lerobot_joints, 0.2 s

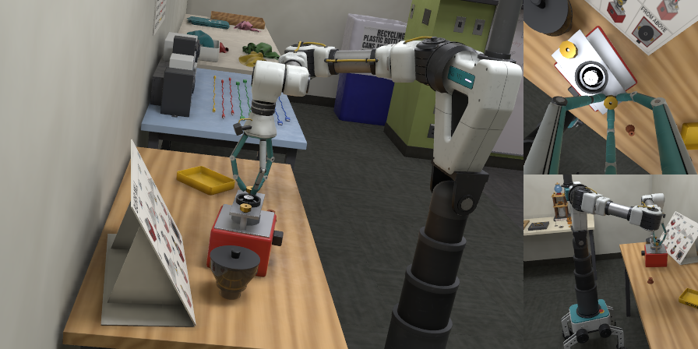R joints 75 44 -83 120 78 -92 161, 501 -131 172, 0 0 -100, 7 -100 0, 25, tips 0 -18 199, 16 10 199, -17 10 200. Torso joints 406. Base. Camera 923 1397 772, -26 -91 -33, -96 23 14
{"j1.pos": 75.2, "j2.pos": 43.8, "j3.pos": -83.0, "j4.pos": 120.1, "j5.pos": 78.2, "j6.pos": -92.5, "j7.pos": 161.1, "grip.pos": 14, "thumb_x.pos": 0.0, "thumb_y.pos": -18.3, "thumb_z.pos": 198.6, "index_x.pos": 15.6, "index_y.pos": 10.3, "index_z.pos": 199.2, "middle_x.pos": -16.8, "middle_y.pos": 9.9, "middle_z.pos": 199.6, "t1.pos": 405.6, "forward.pos": 0.0, "left.pos": 0.0, "turn_left.pos": 0.0}

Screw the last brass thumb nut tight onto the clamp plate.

{"j1.pos": 76.2, "j2.pos": 44.0, "j3.pos": -83.7, "j4.pos": 120.2, "j5.pos": 78.9, "j6.pos": -92.1, "j7.pos": 147.6, "grip.pos": 16, "thumb_x.pos": 0.0, "thumb_y.pos": -19.7, "thumb_z.pos": 198.6, "index_x.pos": 17.6, "index_y.pos": 10.3, "index_z.pos": 199.1, "middle_x.pos": -18.8, "middle_y.pos": 10.9, "middle_z.pos": 199.6, "t1.pos": 405.7, "forward.pos": 0.0, "left.pos": -0.1, "turn_left.pos": 0.0}
